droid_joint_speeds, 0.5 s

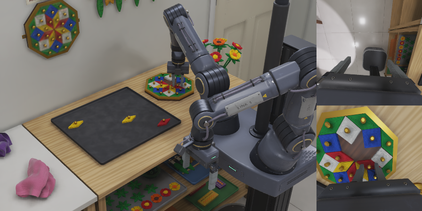R joints 100 40 -19 84 31 43 -3, -124 -647 38, 0 0 -100, -76 65 0, 31. L joints -16 20 3 102 -22 66 29, 422 140 280, 0 0 -100, 0 -100 0, 110. Torso joints 532. Base. Camera 1109 868 1189, -49 -67 -55, -81 59 0

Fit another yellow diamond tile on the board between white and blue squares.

[-0.30, -0.48, -0.06, 0.43, -0.25, -0.02, -0.04, 0.72, 0.00, 0.00, 0.00, 0.00, 0.00, 0.00, 0.00, 0.00, 0.000, 0.000, 0.000, 0.000]
